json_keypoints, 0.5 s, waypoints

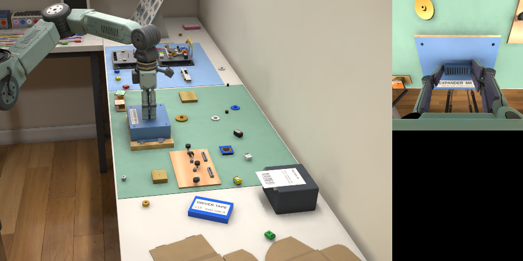R 682 40 869, 0 0 -100, 0 -100 0, 61. Base. Camera 542 -1400 1578, 18 86 -48, 98 -19 2
{"arm": {"points": [681.6, 39.5, 989.4, 681.6, 80.3, 869.4, 681.4, -0.9, 869.3]}, "base": [0.0, 0.0, 0.000]}

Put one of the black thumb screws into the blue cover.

{"arm": {"points": [702.4, -28.6, 1015.1, 698.4, -6.4, 895.1, 706.3, -51.0, 895.2]}, "base": [0.0, -0.1, 0.000]}
